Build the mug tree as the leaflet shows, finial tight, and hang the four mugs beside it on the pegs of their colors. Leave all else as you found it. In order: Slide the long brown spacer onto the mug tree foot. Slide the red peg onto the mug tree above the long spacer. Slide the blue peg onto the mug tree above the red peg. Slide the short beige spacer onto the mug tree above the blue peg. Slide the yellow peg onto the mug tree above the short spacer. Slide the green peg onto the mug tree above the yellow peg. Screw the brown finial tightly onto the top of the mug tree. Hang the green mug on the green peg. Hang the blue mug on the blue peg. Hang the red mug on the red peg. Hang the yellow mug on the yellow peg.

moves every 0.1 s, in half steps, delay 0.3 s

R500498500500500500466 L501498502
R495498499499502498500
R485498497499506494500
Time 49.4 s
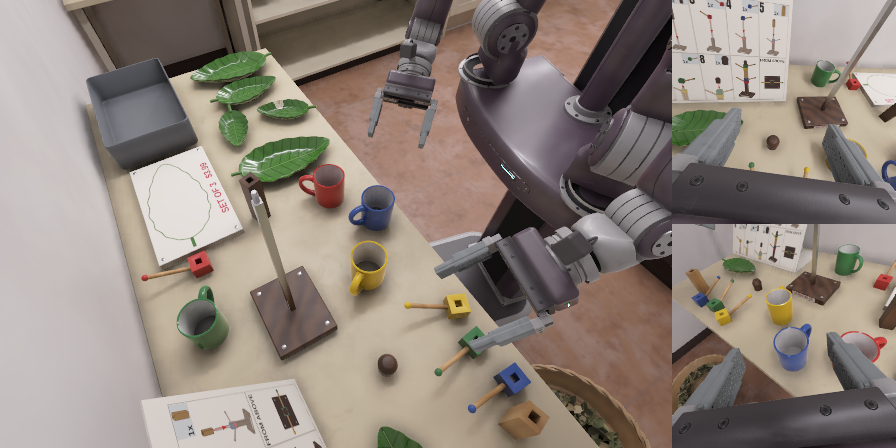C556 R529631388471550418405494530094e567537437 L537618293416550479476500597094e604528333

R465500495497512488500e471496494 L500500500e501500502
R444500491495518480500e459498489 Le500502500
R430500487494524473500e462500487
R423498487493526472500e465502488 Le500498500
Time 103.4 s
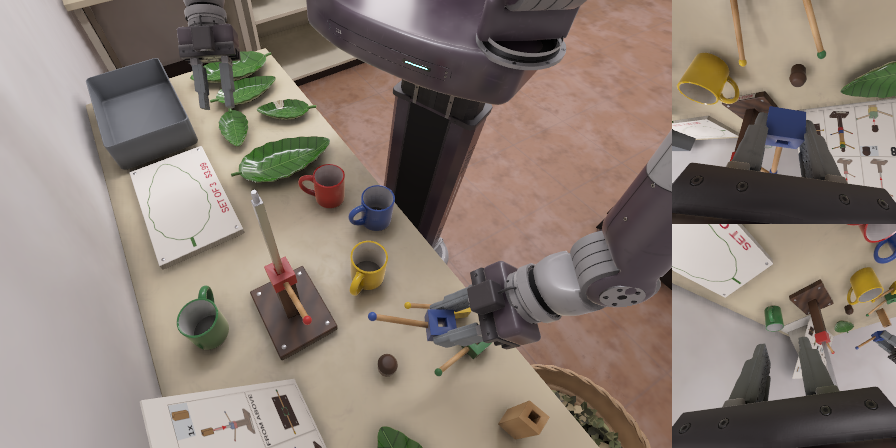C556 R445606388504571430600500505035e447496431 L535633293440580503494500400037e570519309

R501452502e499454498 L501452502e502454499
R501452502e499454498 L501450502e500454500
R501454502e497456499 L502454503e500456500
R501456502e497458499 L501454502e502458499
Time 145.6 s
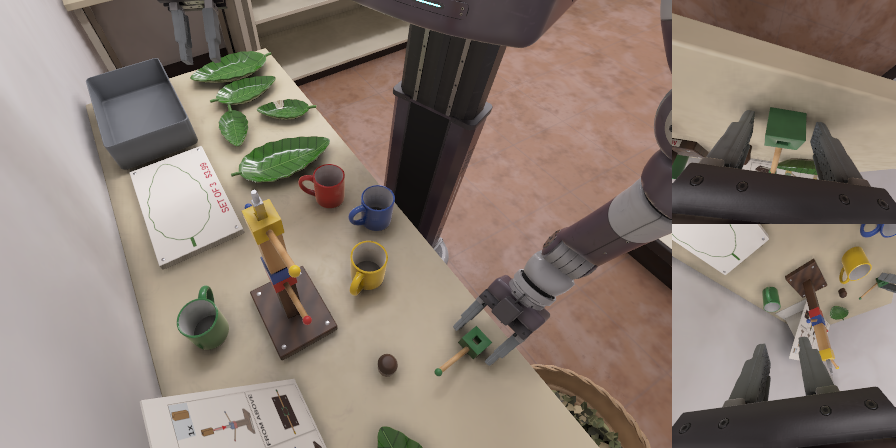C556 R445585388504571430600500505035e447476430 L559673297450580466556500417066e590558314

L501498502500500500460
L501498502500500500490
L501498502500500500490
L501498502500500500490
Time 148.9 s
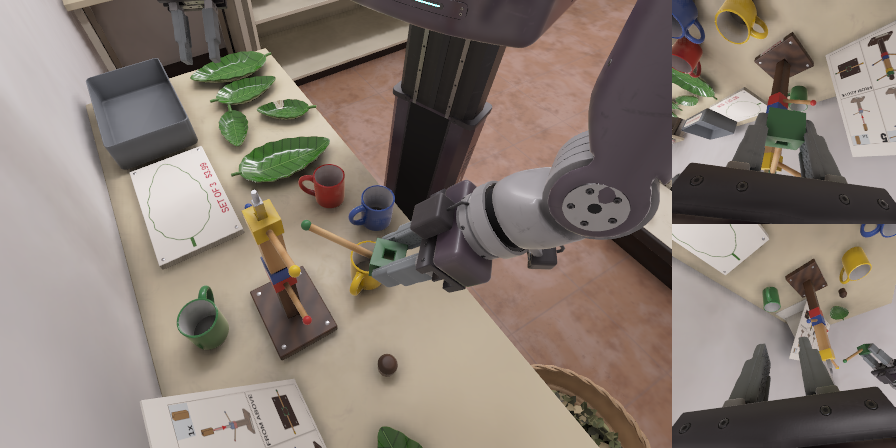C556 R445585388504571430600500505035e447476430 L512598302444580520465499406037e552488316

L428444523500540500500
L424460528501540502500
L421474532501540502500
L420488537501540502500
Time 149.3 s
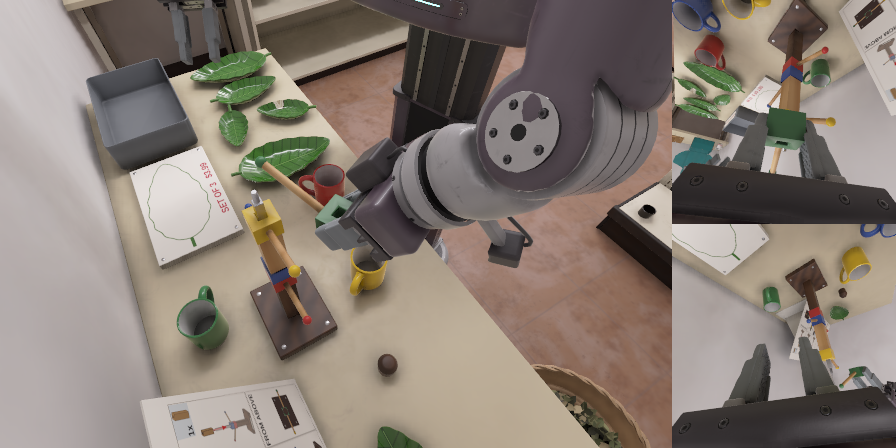C556 R445585388504571430600500505035e447476430 L498581305452580535440499420037e544480323

L425496539501536502500
L444500530501526502500
L463500519500516500500
L485498511
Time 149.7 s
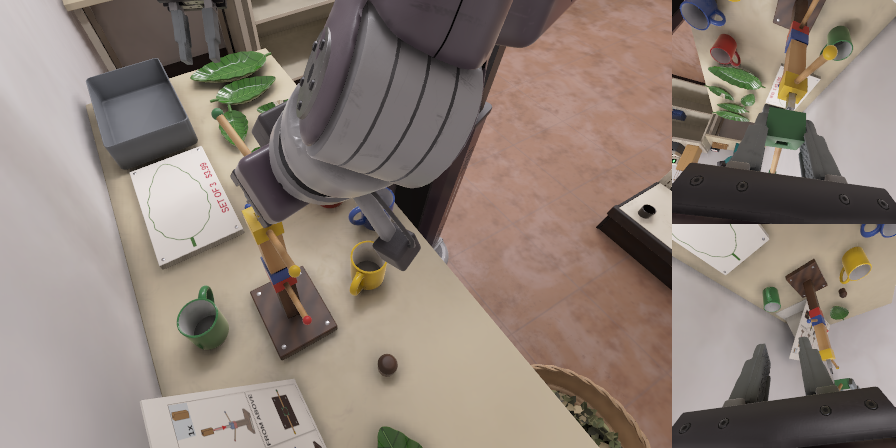C556 R444585388504571430600500505035e447476431 L481575311465580548419500441037e532484327

L499498505501502502500
hold
hold
hold
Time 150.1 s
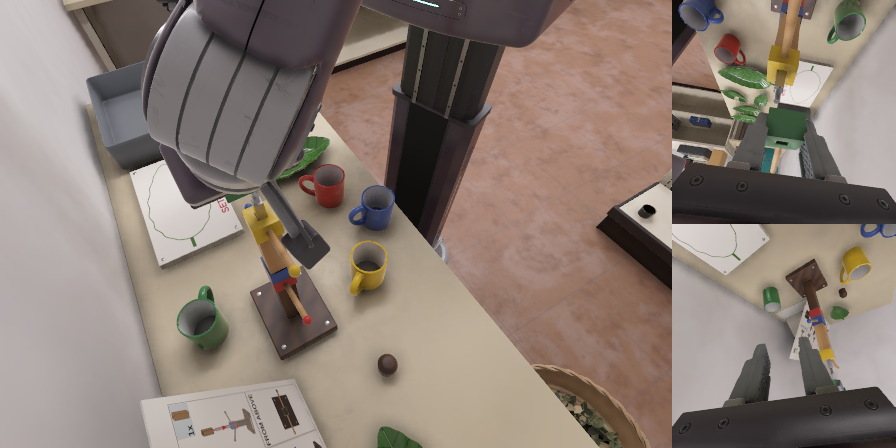C556 R444586388504571430600500505035e447476431 L472575316472580553412500452037e525489328

hold
L505502501
L510506501
L515510503
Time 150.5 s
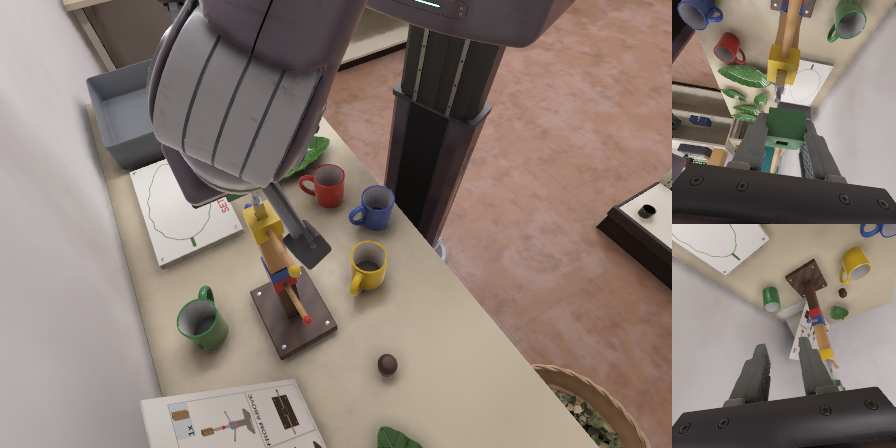C556 R444585388504571430600500505035e447476431 L472575316471580553412500453037e525489328

L519516505
L516520504
L510520501500502500500
L504520500
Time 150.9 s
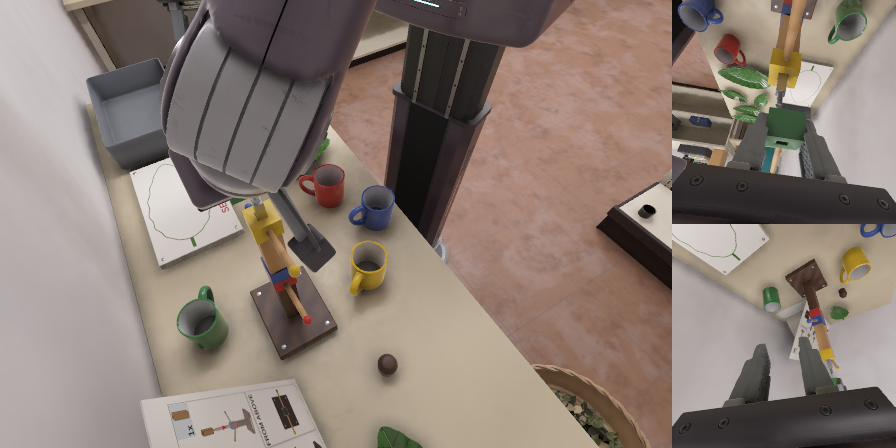C556 R444586388504571430600500505035e447476431 L474577316471580553412500453037e526489327

L503520501
L501520502
L501518502
L503514501
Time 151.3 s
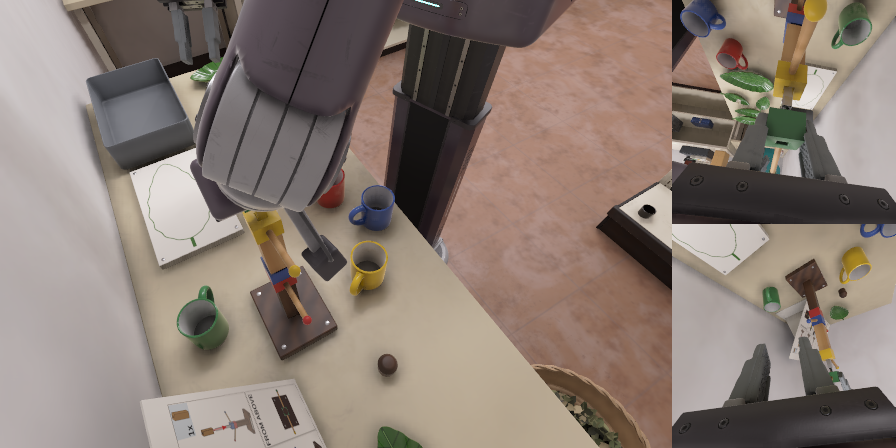C556 R444585388504571430600500505035e447476431 L476581316472580554412500453037e526491326

L503512501
hold
hold
hold
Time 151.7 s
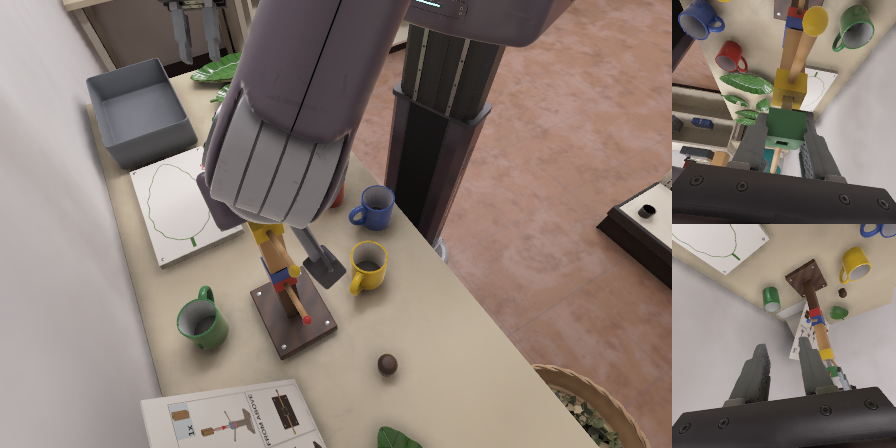C556 R445585388504571430600500505035e447476431 L476585316472580554411500453037e525494325

hold
L503500501
L503504501
L503510501
L503512501
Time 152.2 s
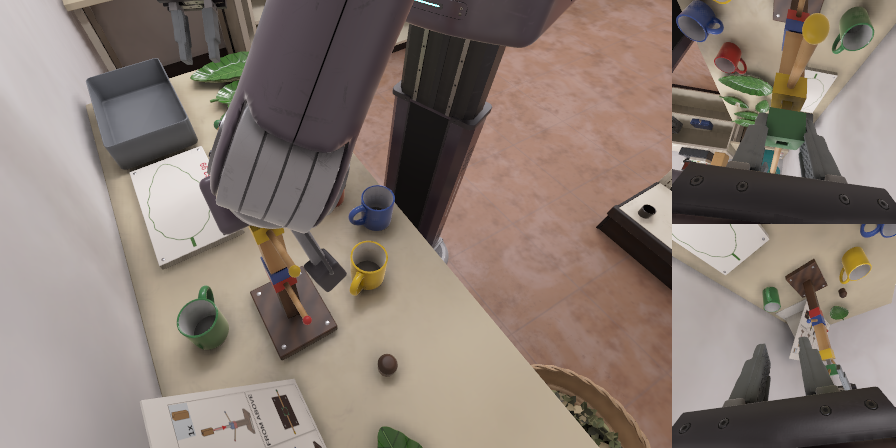C556 R444585388504571430600500505035e447476431 L476586316472580553412500453037e525494325

L502514499
L502514499
L502512499
L502508499
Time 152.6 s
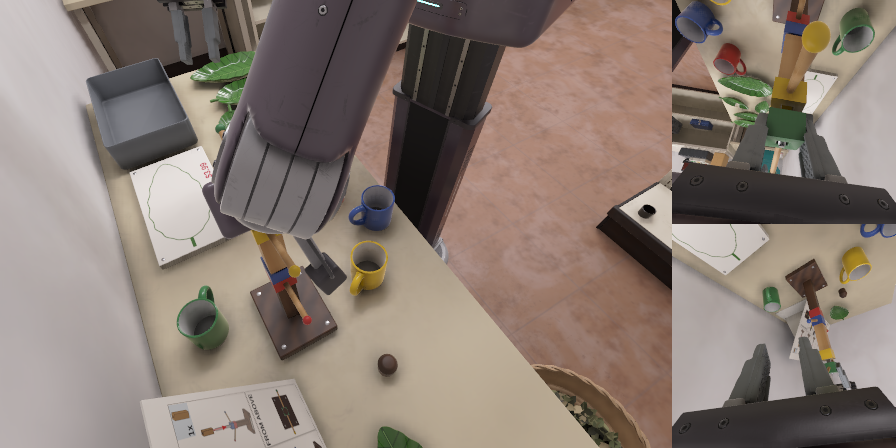C556 R444586388504571430600500505035e447476431 L476588316472580554412500453037e524495325

hold
hold
hold
L502502499500498500521
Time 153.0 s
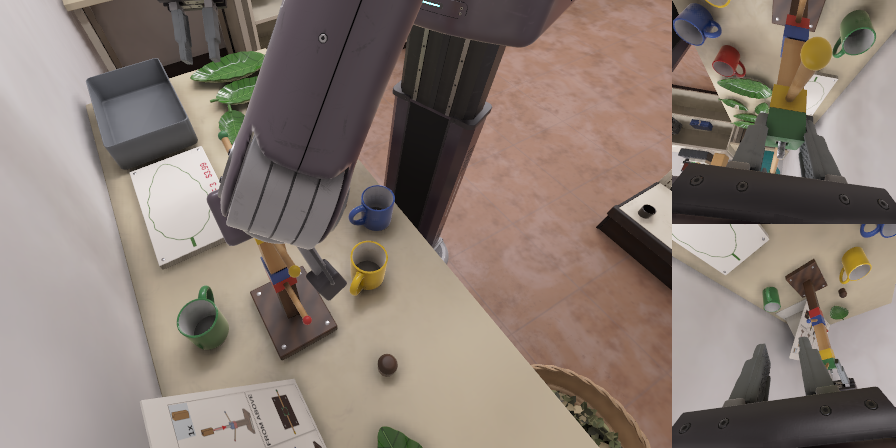C556 R444585388504571430600500505035e447476431 L476591316472580554412500453037e524497324

hold
hold
hold
hold
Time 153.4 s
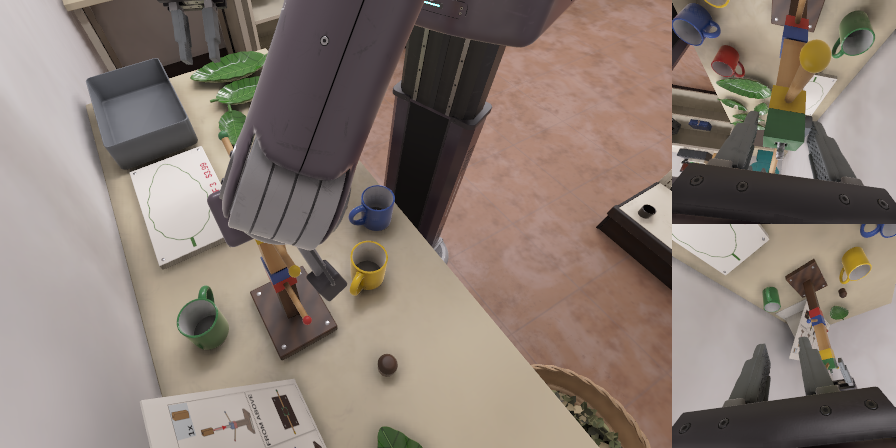C556 R444586388504571430600500505035e447476430 L475591316471580553412500453058e524498324

hold
hold
L501498502
hold
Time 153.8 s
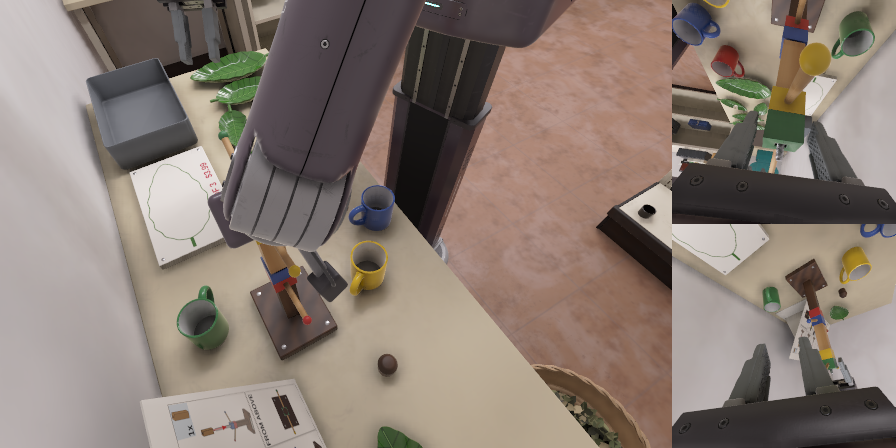C556 R444585388504571430600500505035e447476431 L476591316471580553412500453058e524497324

L503496501
L507492496
L511484487
L518472476
L526464469500498500505
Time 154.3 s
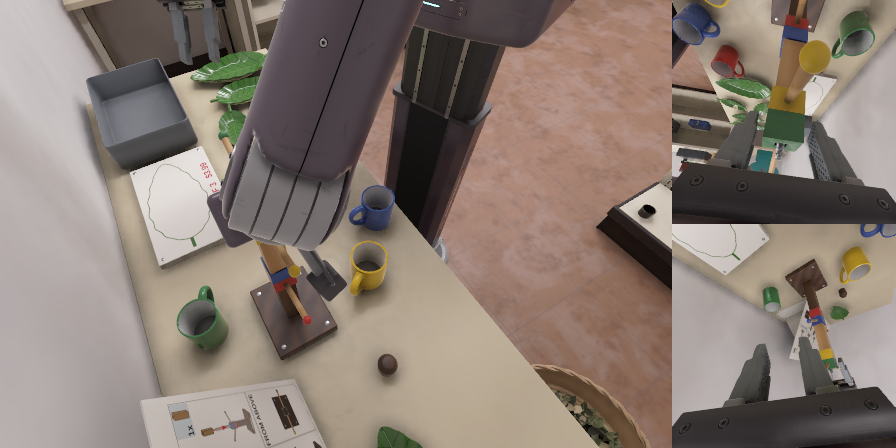C556 R444586388504571430600500505035e447476431 L475591316471580553412500453058e524497324

L535470477499490498500
L543480491497480495500
L552492509494472494500
L557498522494466494500
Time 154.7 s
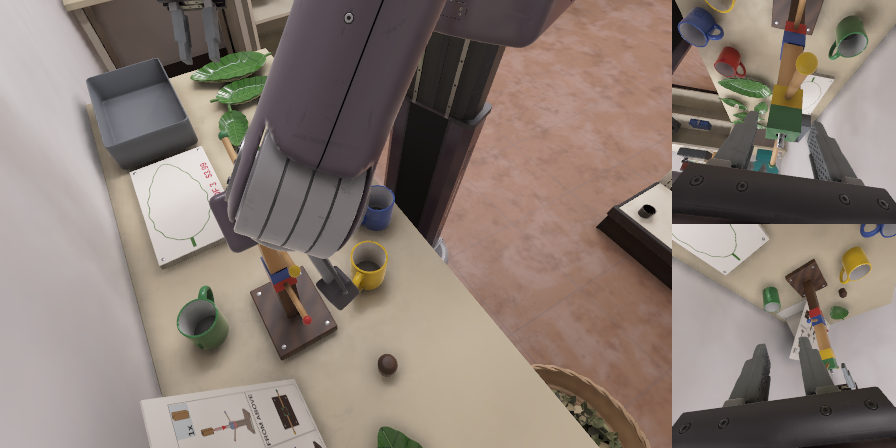C556 R444586388504571430600500505035e447476431 L479585310471580553413500451063e529494323

L560502528493464492500
L559504526493462492500
L558506524495462491500
L557508522495464491500
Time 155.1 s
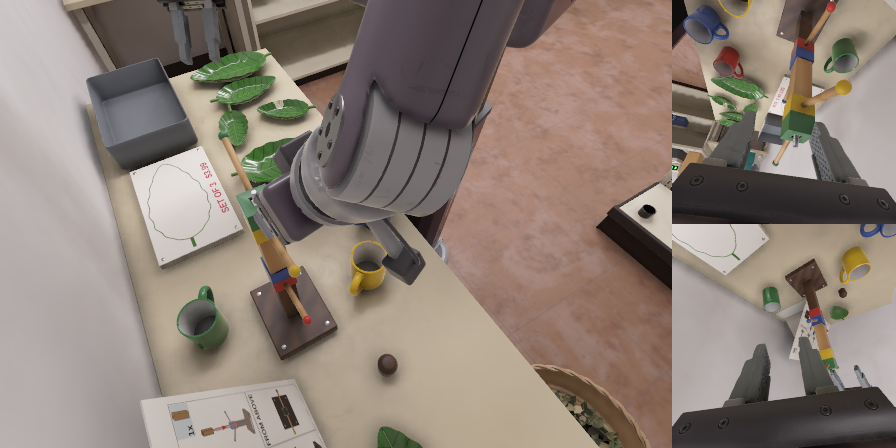C556 R444585388504571430600500505035e447476431 L490584312463583543425501434063e536482326

L553510520495464491500
L549514518495464491500e519478510
L545518511498462492500e515488503
L541522506498462492500e511496498
